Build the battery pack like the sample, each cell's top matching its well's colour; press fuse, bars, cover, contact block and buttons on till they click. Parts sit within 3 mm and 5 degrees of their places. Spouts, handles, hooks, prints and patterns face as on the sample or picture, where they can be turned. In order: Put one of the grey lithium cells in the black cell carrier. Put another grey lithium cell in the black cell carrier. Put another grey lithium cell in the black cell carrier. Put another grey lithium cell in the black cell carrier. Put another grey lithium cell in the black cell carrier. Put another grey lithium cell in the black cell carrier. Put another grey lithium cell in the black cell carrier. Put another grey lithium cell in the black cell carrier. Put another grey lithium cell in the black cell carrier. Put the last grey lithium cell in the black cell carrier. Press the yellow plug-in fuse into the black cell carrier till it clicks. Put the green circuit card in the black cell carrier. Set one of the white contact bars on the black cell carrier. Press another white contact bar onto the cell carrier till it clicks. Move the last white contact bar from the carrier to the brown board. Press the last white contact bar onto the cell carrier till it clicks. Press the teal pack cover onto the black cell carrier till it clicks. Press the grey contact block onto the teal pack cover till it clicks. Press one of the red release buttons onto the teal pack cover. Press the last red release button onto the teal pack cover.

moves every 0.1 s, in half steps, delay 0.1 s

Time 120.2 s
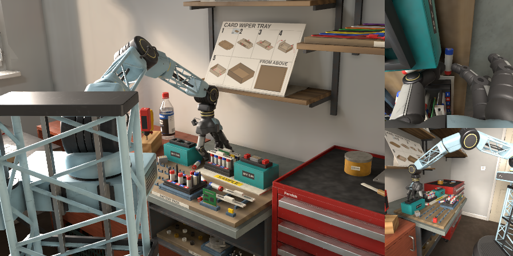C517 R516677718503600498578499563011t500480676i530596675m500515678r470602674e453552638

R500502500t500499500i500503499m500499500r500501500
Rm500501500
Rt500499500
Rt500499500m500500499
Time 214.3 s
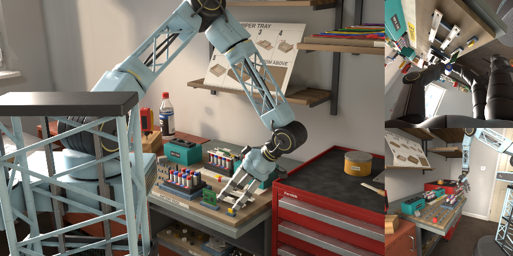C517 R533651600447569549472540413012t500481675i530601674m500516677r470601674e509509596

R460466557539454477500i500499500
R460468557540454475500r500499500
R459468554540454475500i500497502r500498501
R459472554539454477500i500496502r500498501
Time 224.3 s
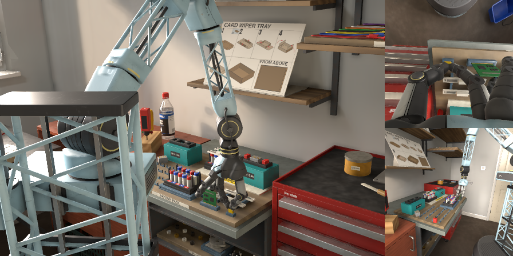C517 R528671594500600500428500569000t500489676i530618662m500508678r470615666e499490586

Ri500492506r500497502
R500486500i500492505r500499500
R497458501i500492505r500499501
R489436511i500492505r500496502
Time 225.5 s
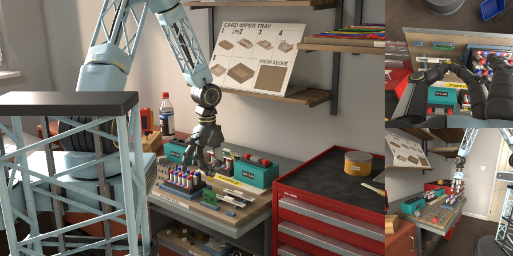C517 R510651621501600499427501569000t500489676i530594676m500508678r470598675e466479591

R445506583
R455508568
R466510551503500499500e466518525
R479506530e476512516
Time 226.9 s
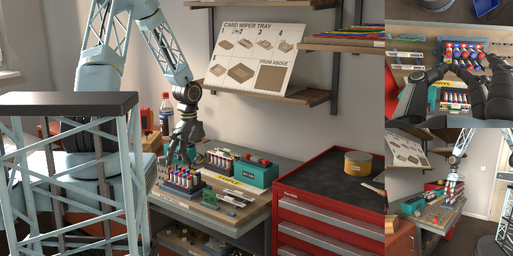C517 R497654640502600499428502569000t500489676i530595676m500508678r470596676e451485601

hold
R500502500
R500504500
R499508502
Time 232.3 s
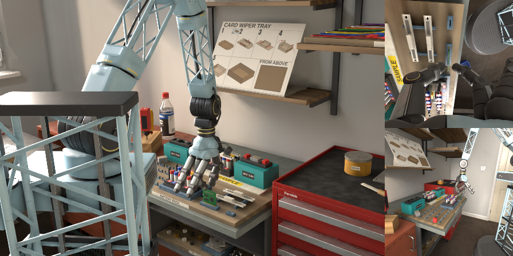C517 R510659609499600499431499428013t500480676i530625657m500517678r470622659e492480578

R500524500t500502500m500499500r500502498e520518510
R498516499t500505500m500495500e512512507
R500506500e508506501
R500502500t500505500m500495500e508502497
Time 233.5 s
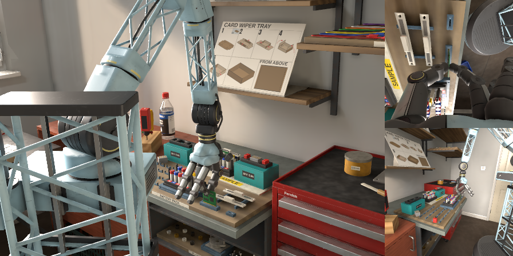C517 R510664609499600499431499428000t500489676i530621660m500509678r470618663e497484579

R479418524499500502500i500492506r500495503e483452435
R462414547498500504500i500492506r500496503
R445424571500500504500i500492505r500497502
R436436588500500506500i500492505
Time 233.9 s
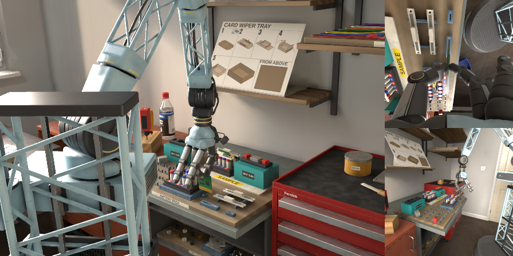C517 R506649614498600499431498428000t500489675i530612667m500509677r470608670e493474568

R436454599
R442472606500500504500i500493504
R450498596500500504500r500498501
R466518579498500504500
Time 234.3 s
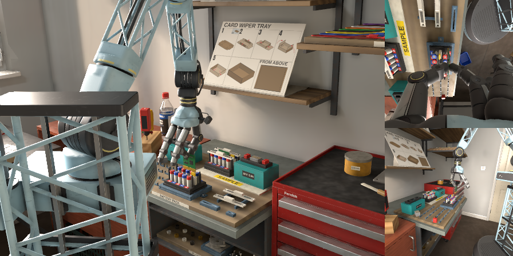C517 R492638635495600499431496428000t500489675i530604672m500509677r470608670e486473571

R484546556497500501500i500496502r500498501
R498564536497500501500r500497502
R505566515497500501500
R506556500498502499500
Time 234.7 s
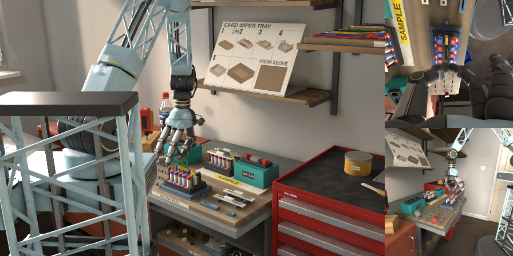C517 R487646648494600496431493428000t500489675i530599675m500509677r470606672e488482584

R504532495
R501510498i500498500r500501499
R501500498500500500500
hold
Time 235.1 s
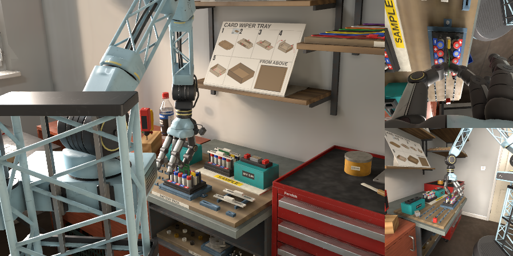C517 R488654648494600495430492429000t500489675i530597675m500509677r470603673e489487589

Ri500498501r500498501
hold
Rr500496502
hold
hold
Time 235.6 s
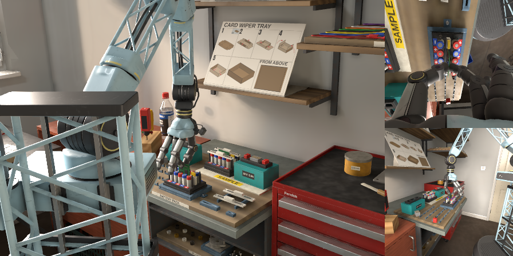C517 R488654647494600495430492429000t500489675i530594676m500509677r470601674e490487589

R499502502498498499500r500497501
R499504502e489502511
R499506502499500497500e487502512
R500506500499500497500r500496501e492502510
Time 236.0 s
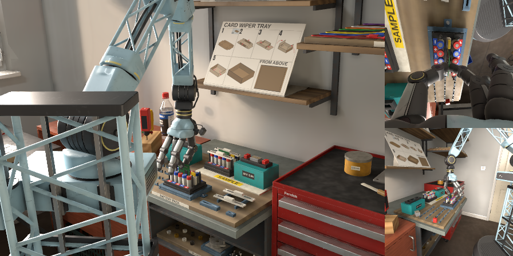C517 R488655648494600494431492428000t500489675i530594676m500509677r470598675e489487590

R500506500
R502508501
R500508500
R500508500
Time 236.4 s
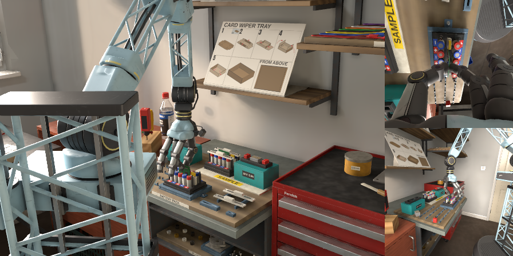C517 R489656648495600493431492428000t500489675i530594676m500509677r470594676e488488592

R502506501
R503506503
hold
hold
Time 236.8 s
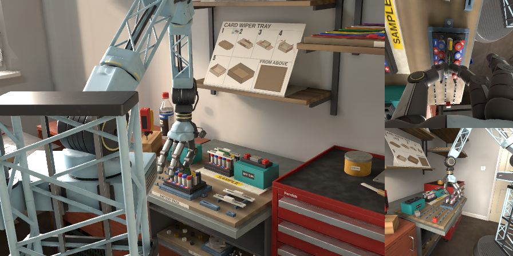C517 R489658648495600493431492428000t500489675i530594677m500509677r470594676e488489593

hold
Rt500505498m500492497
R502500501t500501500m500499500
Rt500499500m500501500
hold
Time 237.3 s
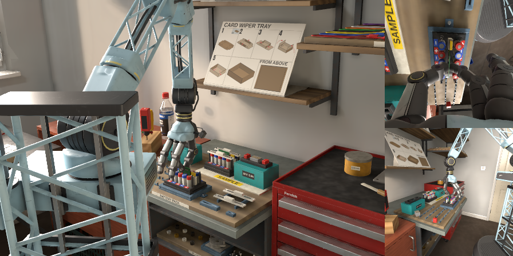C517 R489658648495600493431492428000t500488676i530594677m500510678r470594676e488489593

Rt500499499m500500499
Rt500498499i500502499m500501499r500502499
Rt500495500i500504498m500505500r500504498
Rt500493500i500516492m500506500r500517491
Rt500495501i500517491r500520489
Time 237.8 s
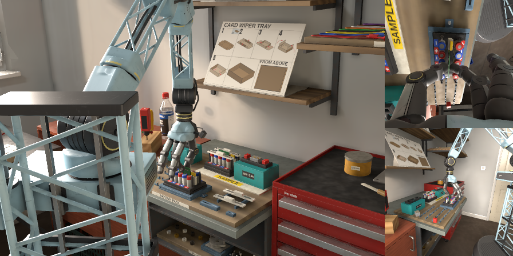C517 R489658648495600493431492428003t500486675i530595676m500512677r470596675e488489593

Ri500516490m500502500r500517490
Ri500514490r500515489
Ri500513490r500511492
Ri500510492
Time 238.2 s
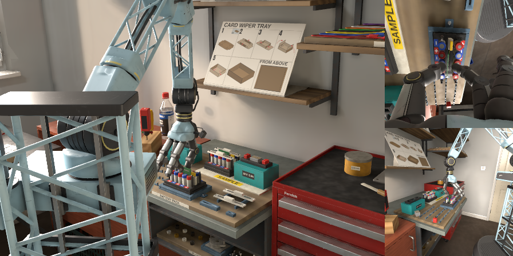C517 R489658648495600493431492428012t500481676i530614665m500517678r470616664e488489593

Rr500504497
Rr500501499
R498500499
R497500497
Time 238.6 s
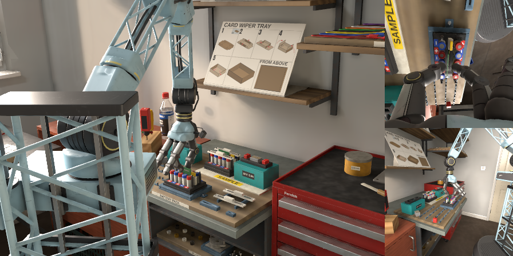C517 R489658648495600493431492428012t500481676i530624658m500517678r470625657e488489593

R496500494r500502498
R494500493
R493500495r500504496
R495500496
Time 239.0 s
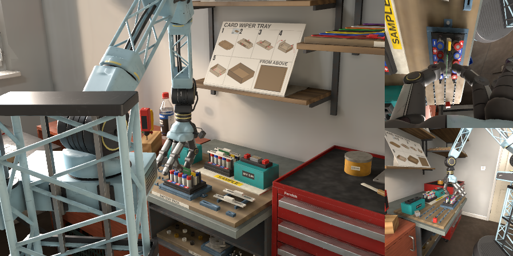C517 R488658647495600494431492428012t500481676i530624657m500517678r470622660e488489593

R496500494t500500499
R496500494r500504496
R495500496
Rr500503497
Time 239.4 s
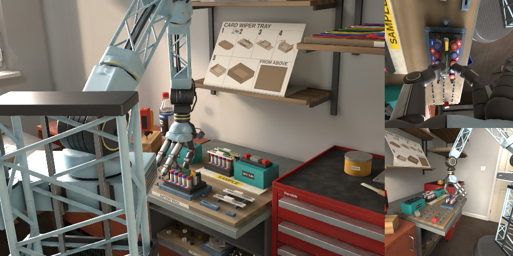C517 R487658646495600493431492428012t500481676i530624657m500517678r470622659e487488592

R501500503t500500501
R505500504
R505500504
hold
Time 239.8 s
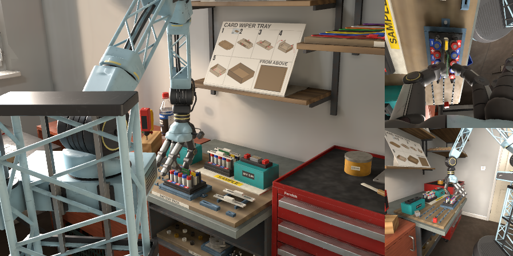C517 R487658646496600493431492428012t500481676i530624657m500517678r470621660e487489593

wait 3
Rr500503497
hold
Rt500499500
Rr500503497
R502500501
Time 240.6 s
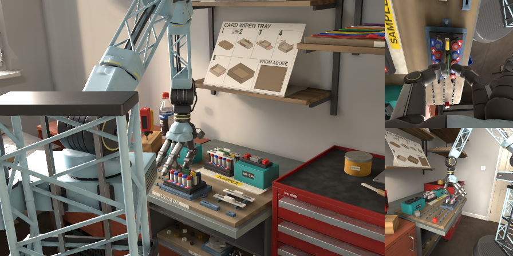C517 R487658647495600493431492428011t500482676i530624657m500517678r470620661e488489593

R505500504
R508500507r500503497
R508500507t500499500
R504500506r500503497
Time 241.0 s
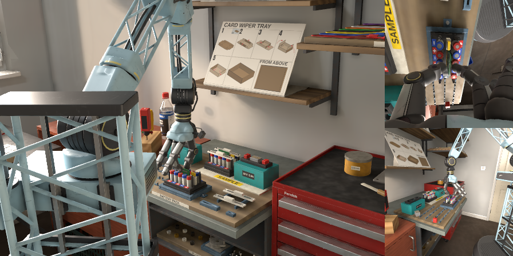C517 R488658648495600493431492428011t500481676i530624657m500517678r470619662e488489593

R505500504r500503497
R503500503r500503497
R503500503
Rr500505496
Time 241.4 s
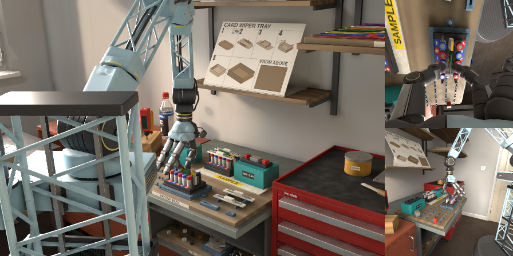C517 R489658649495600493431492428012t500481676i530624657m500517678r470616664e489490593

R502500501
hold
Rr500505496
Rr500505496
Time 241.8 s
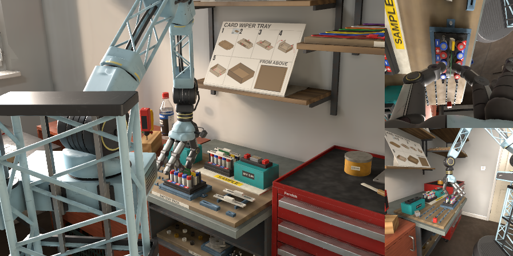C517 R490658649495600493431492428012t500481676i530624657m500517678r470619662e489490593

R497498497
R495498496
Rr500502498
hold
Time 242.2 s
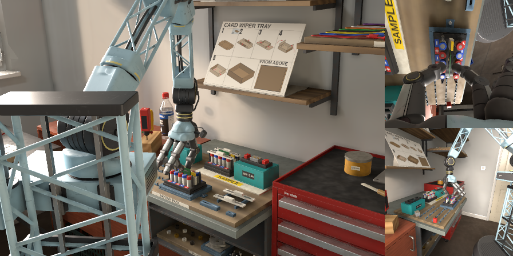C517 R489658649495600493431492428012t500481676i530624657m500517678r470623659e489489593

hold
hold
hold
R503472499
R506444496500504500500t500498500m500503500
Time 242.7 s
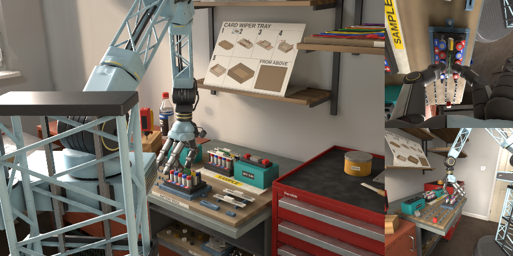C517 R489658649495600493431492428012t500481676i530624657m500517678r470623659e489489593

R515436489498512499500t500494500m500506500
R530450480497522501500t500491500m500509500
R553472472496538500500t500489500m500511500
R569490457496550500500t500488500m500512500
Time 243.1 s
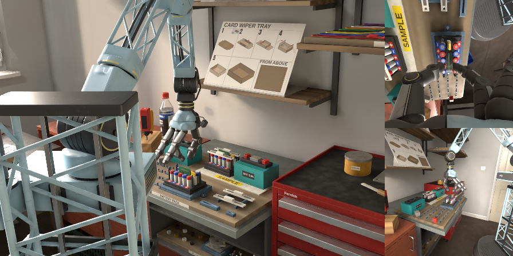C517 R492646647495600493425492435021t500477676i530624657m500521678r470623659e488482585

R579506450496556500500t500487500m500512500
R586516448494560500500t500487500m500512500e526508489
R588522447494564500500t500487500m500512500e528514494
R586526448494564500500t500487500m500512500e532516496
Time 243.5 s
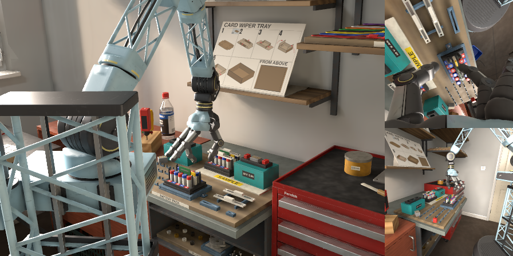C517 R509646637492599492405490470048t500463676i530624657m500535678r470623659e493482580

R583530450494564500500t500487500m500512500e533520498
R579534454494562498500t500487500m500512500
R570544459493562497500t500487500m500512500
R560550468491562494500t500488500m500512500
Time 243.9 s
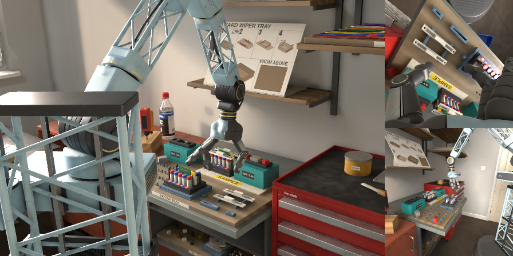C517 R527653626488599492402490518077t500449676i530624657m500549678r470623659e500486580

R546554482491556494500t500488500m500512500
R532552496492550493500t500488500m500512500
R520544504494540493500t500487500m500512500
R510534506494528493500t500487500m500512500
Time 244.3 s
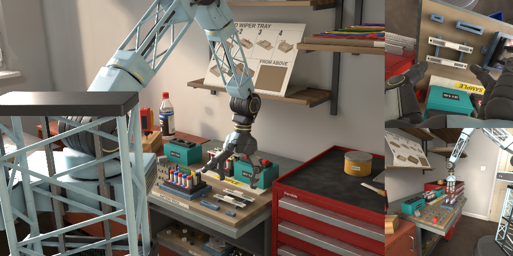C517 R537664622488599491419496558104t500436676i530624657m500563678r470623659e505495587

R504518506497514497500t500486500m500512500
Rt500488500m500511500
Rt500489500m500509500
Rm500506500
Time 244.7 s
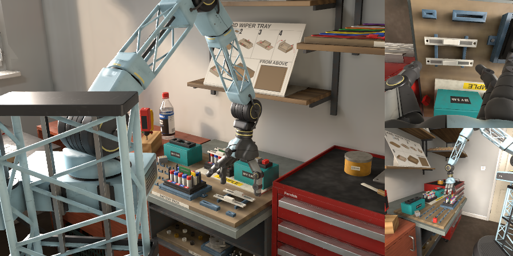C517 R539669623489599490428499569134t500420676i530624657m500578678r470623659e504499591

hold
hold
hold
hold
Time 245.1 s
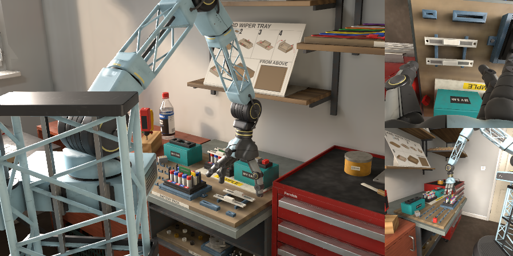C517 R539669623490599490427499569147t500414676i530624657m500584678r470623659e504499591

R500510500
R499520497
R499526497498502499500
R500524500
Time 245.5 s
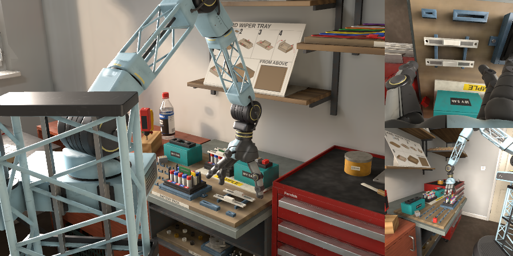C517 R539671623490599490427499569147t500413676i530624657m500584678r470623659e505500592

R500522500501500498500
R501522498t500502500m500498500r500502498
R500516500t500505500m500495500
R499508502
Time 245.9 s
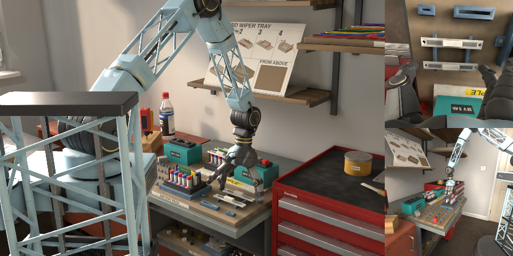C517 R539676623490599490428500569146t500414676i530624657m500584678r470623659e506504594

Rm500495500
Rt500502500m500495500
Rt500502500m500495500
Rt500503500m500496500
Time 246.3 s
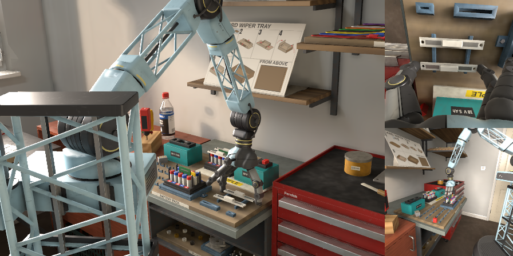C517 R539677623490599490428500569135t500418676i530624657m500577678r470622659e507505594

R500500500t500500499m500499500
Rt500514503i500497502m500476503r500501499
R500494500t500531504i500494505m500450499r500497502
R500466500t500545502i500493506m500432491r500494505
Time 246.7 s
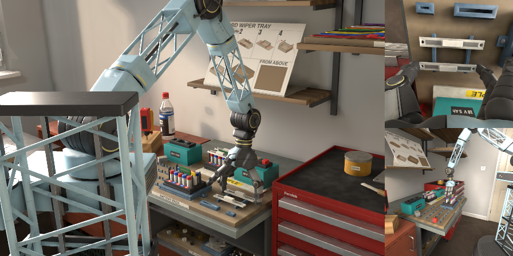C517 R539677623490599490428500569129t500420676i530622659m500573679r470621660e507505594

R497434501i500492506r500492506e471454482
R489414506501500503500t500547500i500492506m500433489r500494504e464440472
R475412514502502505500i500492506r500496503
R450424523i500492505r500499501
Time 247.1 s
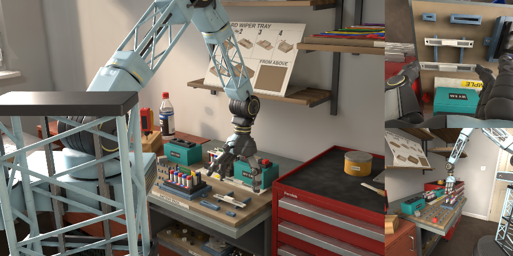C517 R537663624490599491428499569127t500421677i530614666m500572679r470608670e502496590

R422442533503500503500i500492505r500501499
R396460544i500492505
R384474546501500503500i500492505
R380488546i500492504r500497502
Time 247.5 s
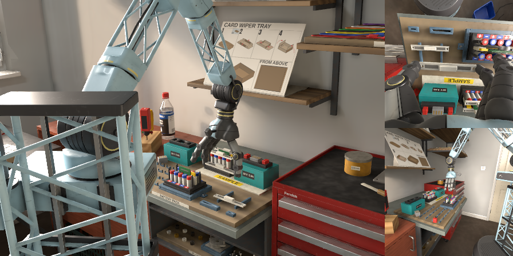C517 R519651631488599493428496569127t500422677i530604672m500572679r470608670e491486587

R380502546500498500500i500495502r500495503e433492531
R389516546498498499500e435506543
R400528539496498498500i500496501r500498501
R425532530494498498500m500431489r500498501
